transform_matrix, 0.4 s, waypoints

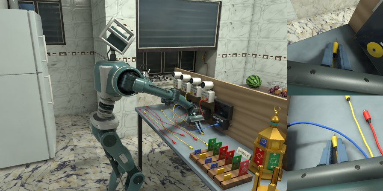R 556 -300 15, -6 -79 -61, -100 8 -1, 11. L 658 311 15, 53 60 -61, 75 -66 0, 11. Base. Camera -339 -1305 663, 39 87 -29, 91 -41 0
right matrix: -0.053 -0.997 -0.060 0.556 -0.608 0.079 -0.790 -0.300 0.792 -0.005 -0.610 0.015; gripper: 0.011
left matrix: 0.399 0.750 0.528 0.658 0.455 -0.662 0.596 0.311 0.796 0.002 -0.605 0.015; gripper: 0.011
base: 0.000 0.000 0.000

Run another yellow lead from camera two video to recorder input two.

right matrix: -0.050 -0.997 -0.056 0.558 -0.618 0.075 -0.782 -0.287 0.784 -0.005 -0.620 0.016; gripper: 0.000
left matrix: 0.409 0.738 0.537 0.657 0.455 -0.675 0.581 0.310 0.791 0.007 -0.612 0.014; gripper: 0.000
